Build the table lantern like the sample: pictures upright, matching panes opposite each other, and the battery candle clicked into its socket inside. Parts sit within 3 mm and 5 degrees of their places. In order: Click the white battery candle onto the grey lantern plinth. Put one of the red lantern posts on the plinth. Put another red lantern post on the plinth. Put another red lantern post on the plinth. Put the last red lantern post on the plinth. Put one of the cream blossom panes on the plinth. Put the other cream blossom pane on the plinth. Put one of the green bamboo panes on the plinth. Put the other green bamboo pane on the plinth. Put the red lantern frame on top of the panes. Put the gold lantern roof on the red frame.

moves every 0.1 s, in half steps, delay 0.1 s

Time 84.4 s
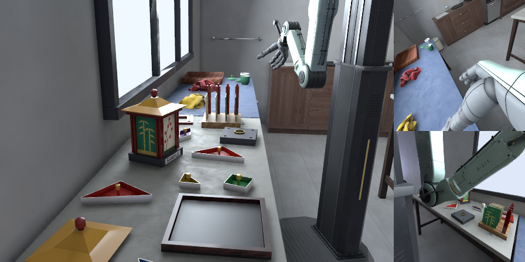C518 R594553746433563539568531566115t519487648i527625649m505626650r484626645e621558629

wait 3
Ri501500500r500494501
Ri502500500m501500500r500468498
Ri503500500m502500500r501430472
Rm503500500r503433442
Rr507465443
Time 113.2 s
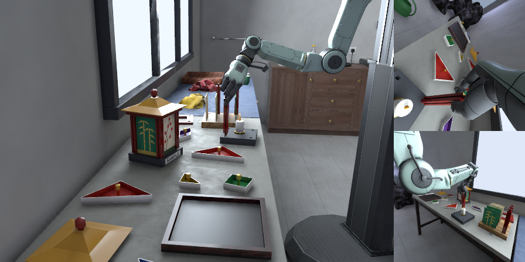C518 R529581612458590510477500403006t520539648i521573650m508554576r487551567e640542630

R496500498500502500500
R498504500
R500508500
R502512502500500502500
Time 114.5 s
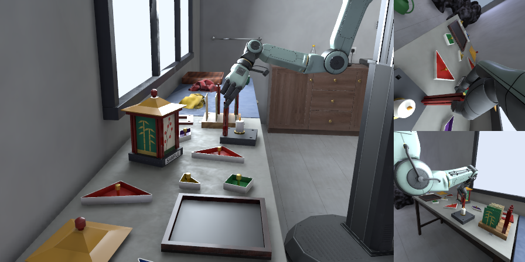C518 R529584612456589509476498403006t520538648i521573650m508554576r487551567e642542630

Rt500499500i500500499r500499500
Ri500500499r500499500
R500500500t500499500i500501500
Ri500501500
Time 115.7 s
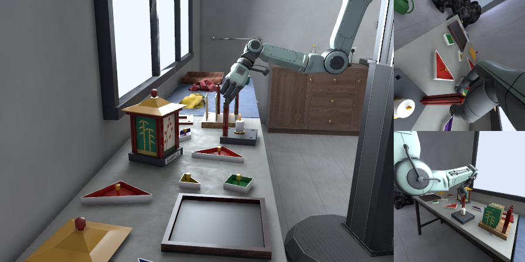C518 R529581612455589509476498403018t519531649i520582650m508553586r487548578e642542630

R500452502
R498448512m499500502r500500501
R498446528500498500500
R497446552m500500502
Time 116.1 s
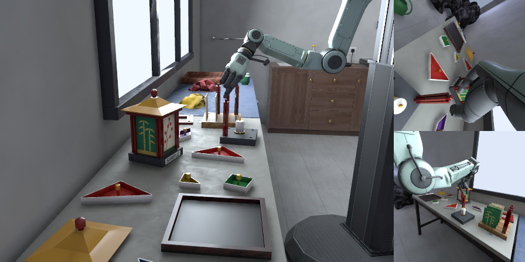C518 R529570615455589509477498403017t519531649i520582650m508553589r487548580e639541631

R496450574500498498500m500500501
R497460588500496498500
R496470596500496498500
R495480602
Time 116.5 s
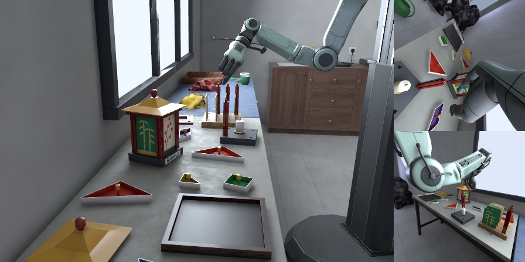C518 R529561631455589508479498402017t519531649i520582650m508553589r487548580e634540635

R495486602500498498500
R497490602502496498500
R497494602502496498500
R497496602
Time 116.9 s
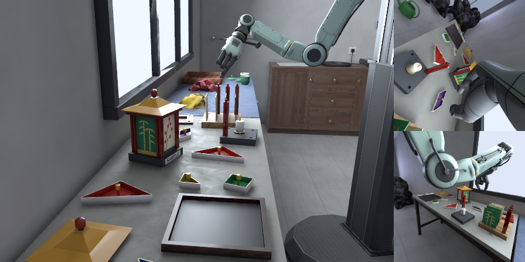C518 R528558657456589507482498402017t519531649i520582650m508553589r487548580e625535647

R497498602502498498500
R497502600502496498500
R497508600
R499516601502498500500
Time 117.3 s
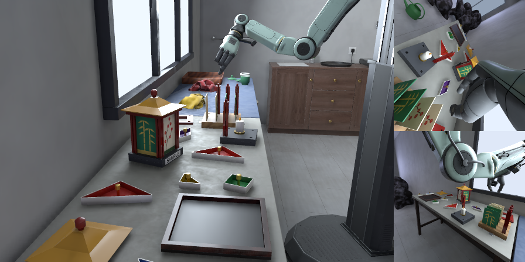C518 R527558677456590506484499401017t519531649i520582650m508553589r487548580e621531656

R502524597502498500500
R503536589502498498500
R502548579502498498500
R500552559502498500500
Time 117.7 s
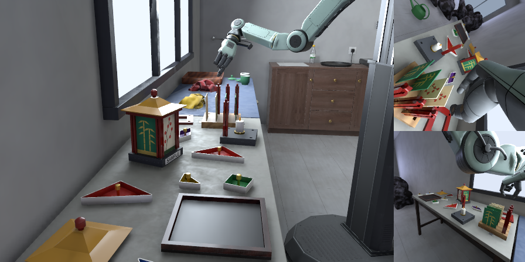C518 R527565698456590505487499401017t519531649i520582650m508553589r487548580e616523668

R502552533502498500500
R502552512
R500550500
R500546498
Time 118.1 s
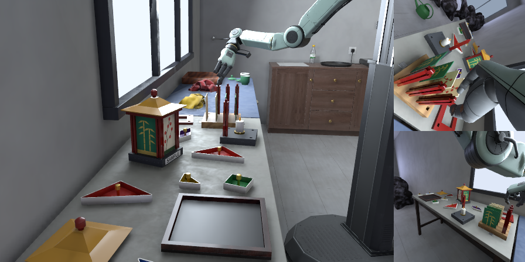C518 R527577705456590505488499401017t519531649i520582650m508553589r487548580e614519674

R500538498
R500524500
R500510500
hold
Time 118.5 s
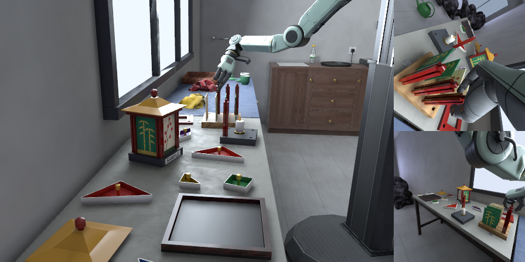C518 R527584704456590505488500401017t519531649i520582650m508553589r487548580e614518675

hold
hold
hold
R500500498
hold
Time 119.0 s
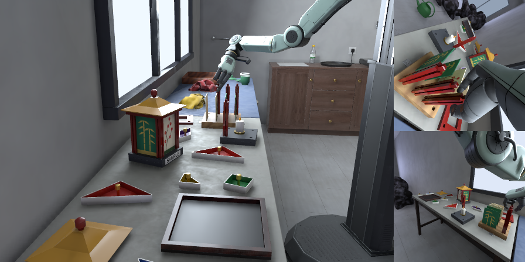C518 R527584704456590505488500401017t519531649i520582650m508553589r487548580e614518674

hold
Ri500499500
Rt500504500i500496500
R498500500t500505500i500495500
Rt500505500i500494500
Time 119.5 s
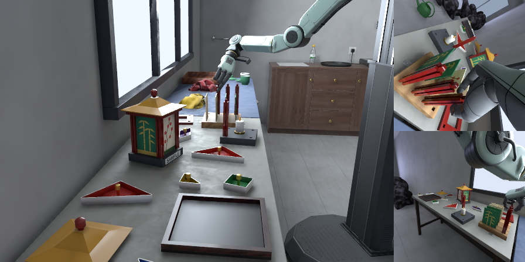C518 R527584704456590505488500401013t519534649i520579650m508553589r487548580e614519674

Rt500504500i501494500
Rt500504500i501494500
Rt500504500i501494500
Rt500501499i500498499
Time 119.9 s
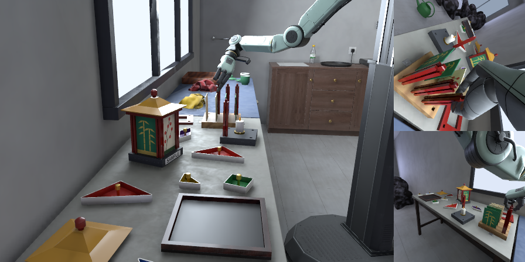C518 R527584704456590505488500401007t519537649i521573651m508553589r487548580e613518674

Rt501505498i501495498m500500498r500500498
Rt501508497i501493497m500500496r500500496
Rt501508498
R500488500m500500496r500500496
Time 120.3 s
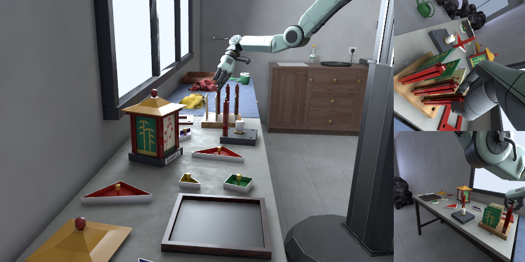C518 R527584704456590505488500401006t520538648i521572650m508553586r487548576e613518674

R500472500m500500496r500500497
R500454500m500500496r500500497
R502436498502502502500m500500496r500501497
R503418492504504502500
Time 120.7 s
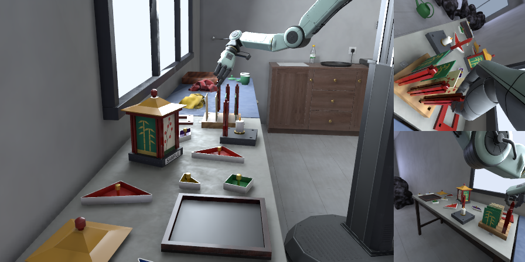C518 R527576704456590506487500401006t520538648i521572650m508553582r487548573e614519674

R502406486504504502500m500500497r500501497
R503402478502504502500m500500497r500501497
R504404466501504504500
R508420455501504504500m500501497r500501498
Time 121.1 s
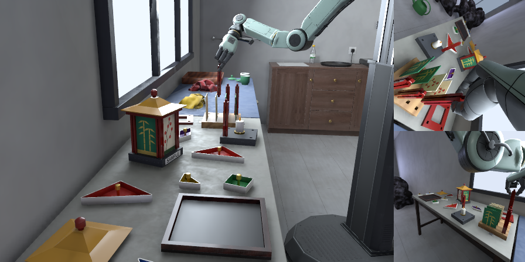C518 R528555700454588510484503401006t520538648i521572650m508553578r487550569e616522671

R511442443
R513462429500502502500
R517482415500504502500
R522494406
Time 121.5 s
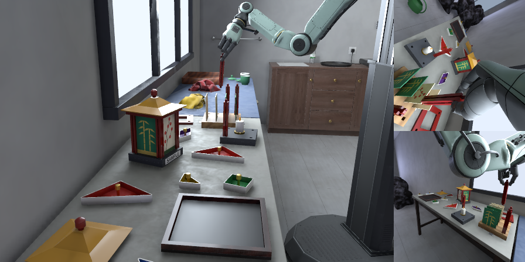C518 R531544687453587512481504402006t520538648i521572650m508554576r487551568e619527664

R529502403500502502500
R533510401
R537514404500502500500
R538516406498502500500
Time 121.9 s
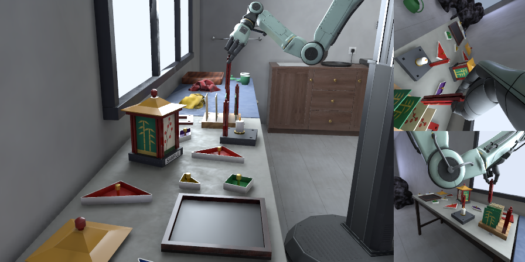C518 R539545662452587514479504402006t520538648i521572650m508554576r487551568e631537648

R538520406
R538524408498500500500
R538526408498502498500
R536528410496502498500
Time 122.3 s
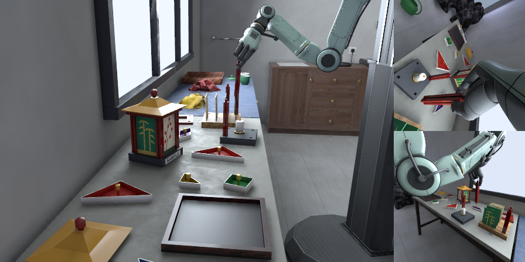C518 R546549644453587514477504403006t520538648i521572650m508554576r487551568e641541639

R534532410
R532538411496498499500
R527546413496498498500
R519556418496500498500
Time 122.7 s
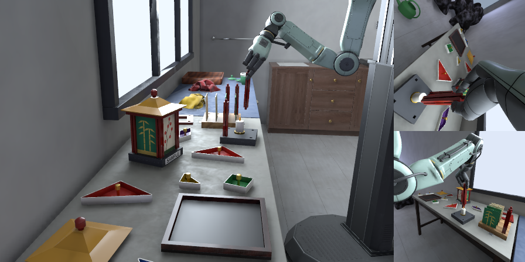C518 R554557624454588513477502403006t520538648i521572650m508554576r487551568e655544630

R510566425494500497500
R504570440
R502570456496498498500
R499558474
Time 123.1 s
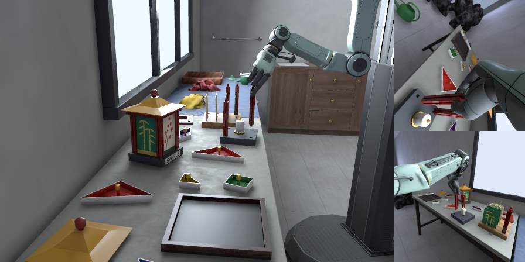C518 R556572608456589511477501403006t520538648i521572650m508554576r487551568e665544628

R499542490496500499500
R500526498
hold
hold
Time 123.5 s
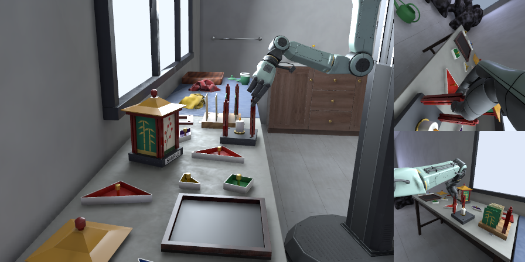C518 R556580606457590510477499403006t520538648i521572650m508554576r487551568e667544628

hold
hold
R498500502
R496500501500502500500
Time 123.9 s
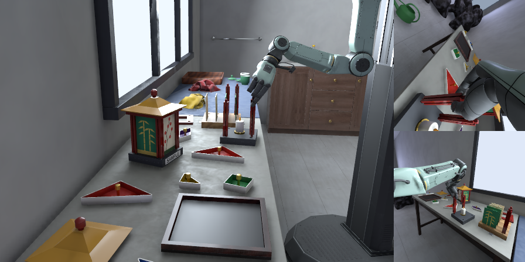C518 R556580606457590509477499403006t520538648i521572650m508554576r487551568e667544628

R496500501500504500500
R498502502
R500506500500502500500
R500508500
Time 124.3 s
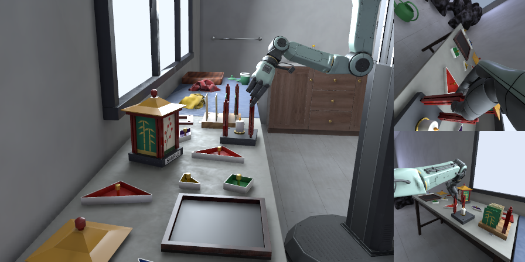C518 R555581606457590510475499403006t520538648i521572650m508554576r487551568e667544628

R502510500
R502510500502500502500
R502510498
R504508499500500502500
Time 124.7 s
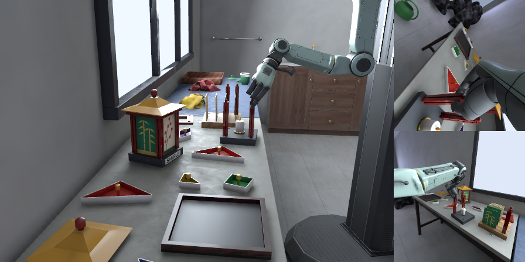C518 R556583606456589511475500403006t520538648i521572650m508554576r487551568e669544628

hold
hold
hold
R500502500t500503499i500497499
Rt499500500i500499500
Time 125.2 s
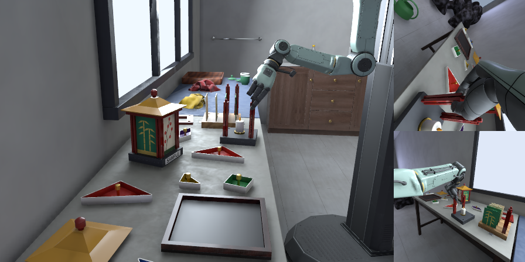C518 R556584606456589511475499403006t520538648i521572650m508554576r487551568e669544628

Rt500499500i500501500
R500500500
Rt500499500i500501500
Rt500499500i500501500
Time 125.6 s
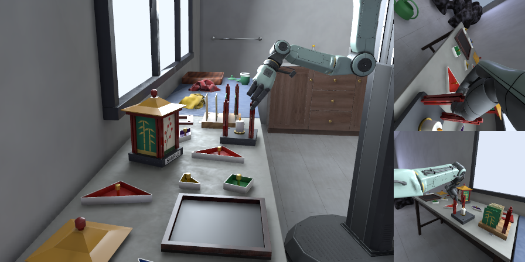C518 R556584606456589511475499403009t519536648i521574650m508554576r487551568e669544628

Rt500495500i499505500m500500501r500500501
Rt500495500i499506500m500500502r500498506
Ri499506500m500498508r500499506
Rm500499505r500499507
Rm500499508r500499506
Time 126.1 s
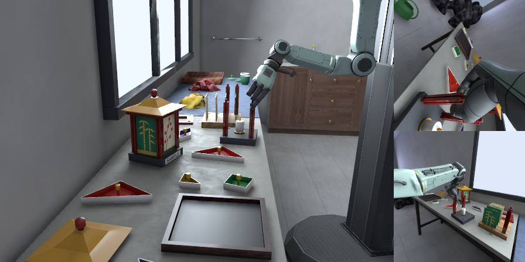C518 R556584606456589511475499403016t519531648i520580650m508553579r487549573e669544628

Rm500500506r500499505
R500490500m500500506
R500472500
R500458500m500500502r500500501
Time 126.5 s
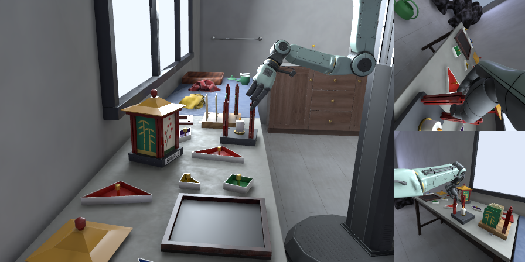C518 R556582606456589511475499403017t519531648i520582650m508552588r487548579e669544628

R500450502
R496446514500498500500
R492442531
R489444555500498498500
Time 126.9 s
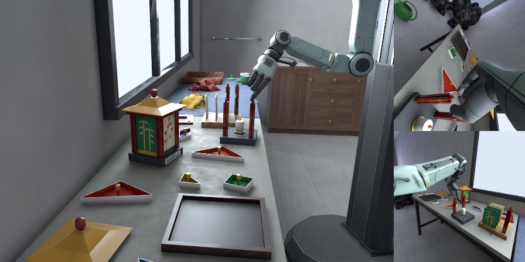C518 R556571608455589510475499403017t519531648i520582650m508552589r487548580e665544628

R484450577500496498500
R480460592
R479470600500496498500
R478480604502496498500
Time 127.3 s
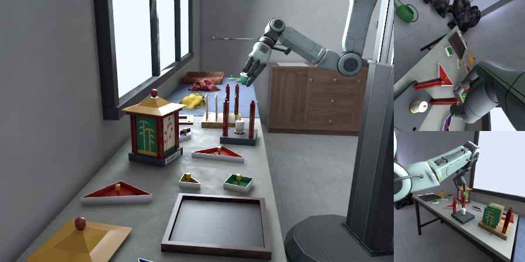C518 R552560626455589509478499402017t519531648i520582650m508552589r487548580e653544631

R476488606502498498500
R478492604502498498500
R478494604502496498500
R478498606
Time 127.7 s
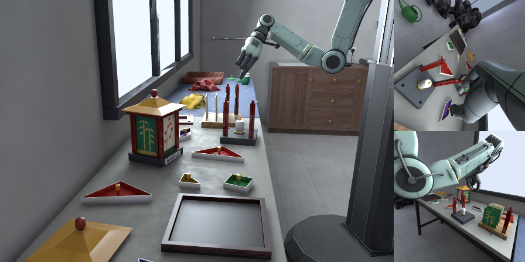C518 R547558649456589508481499402017t519531648i520582650m508552589r487548580e641541640

R478502606500498500500
R482506605500496498500
R485510603502496498500
R485516603
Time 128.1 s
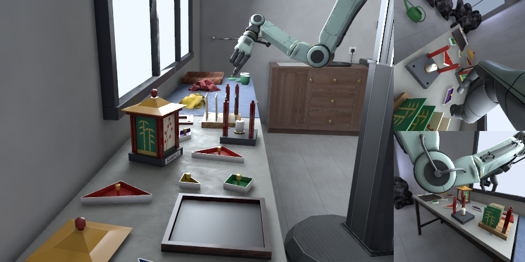C518 R543558669456590506484499401017t519531648i520582650m508552589r487548580e633537650

R487524603502498500500
R489532597502496498500
R490540590
R491546567502498500500
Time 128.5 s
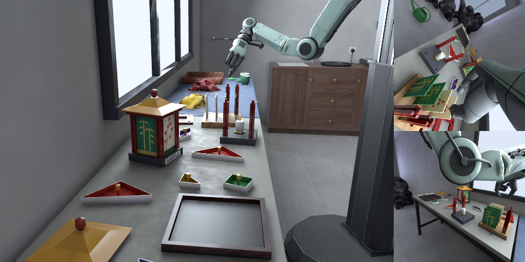C518 R540565695457590505487499401017t519531648i520582650m508552589r487548580e624528666

R495550540
R498552518
R501552504
R502546498
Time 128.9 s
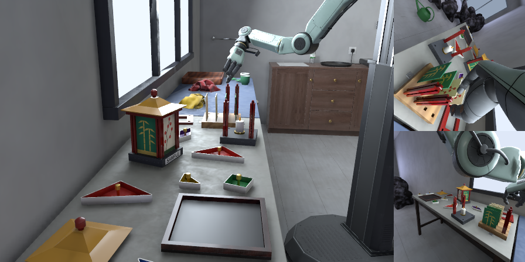C518 R539575703456590505488499401017t519531648i520582650m508552589r487548580e623526670

R500542498
R500530500
R500512500
hold
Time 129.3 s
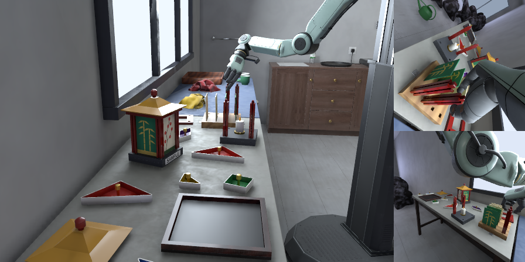C518 R539584703456590505488500401017t519531648i520582650m508552589r487548580e623526669

hold
hold
Rt500502500i500497500
Rt500504500i500495500
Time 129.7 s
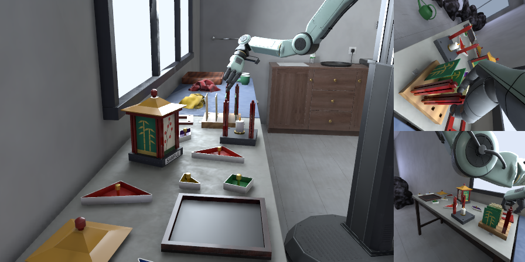C518 R539584703456590505488500401016t519531648i520581650m508552589r487548580e623526669

R502500500
Rt500503500i500495500
Rt500503500i500495500
Ri501495500
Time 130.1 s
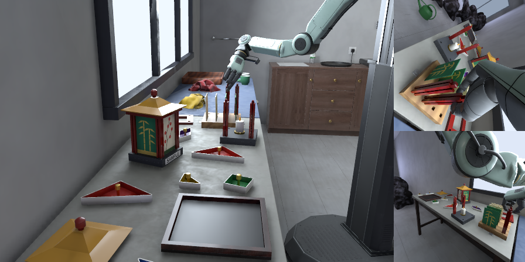C518 R539584703456590505488500401010t519535648i521576650m508552589r487548580e623526669

Rt500503500i501495500
Rt500499500i500499500
Rt500503499i500496498m500500499r500500499
Rt501507498i501493497m500500496r500500496
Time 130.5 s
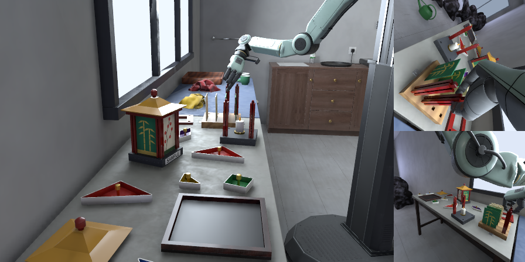C518 R539584703456590505488500401008t519536649i521573650m508552589r487548580e623526669

R500492500i501494498
R500476500m500500496r500500496
R498456498502500500500m500500496r500500497
R499436496m500500496r500500497
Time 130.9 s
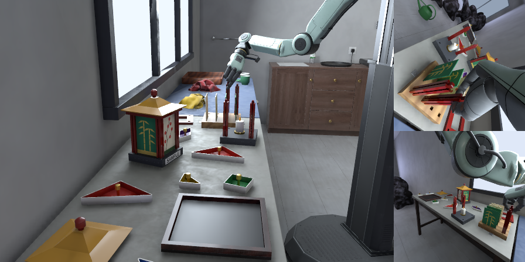C518 R539580703456590506487500401006t519537648i521572650m508552584r487548575e623527669

R497420494504502502500m500500496r500501497
R491408489503504504500
R485404478501502504500m500500496r500501497
R476408467502502502500
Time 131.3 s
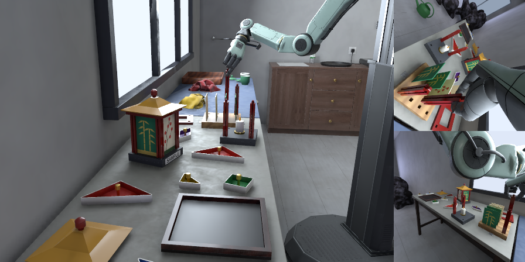C518 R538561701454589509486503401006t519537648i521572650m508553580r487549572e623527668

R468422453504502502500m500501497r500501497
R464438439502502502500
R468456421500502502500
R478474408500502502500m500501499r500501499
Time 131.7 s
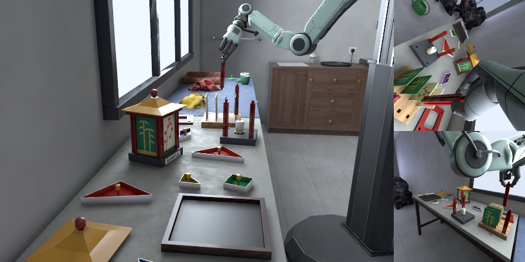C518 R530544687453588512483505401007t519537648i521572650m508554576r487550568e618527663

R491492402500502502500
R501508401500502502500
R509524402498504502500
R512536405
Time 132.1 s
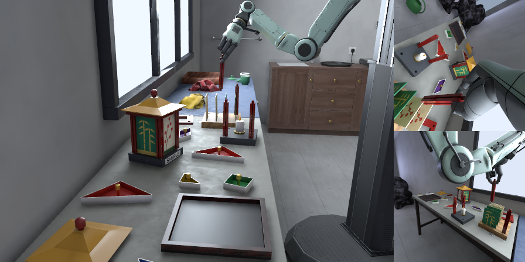C518 R529546665453587513481505402007t519537648i521572650m508554576r487551568e623533651

R516550409496502499500
R519560418496502498500
R519570430496502498500
R518580440494502497500
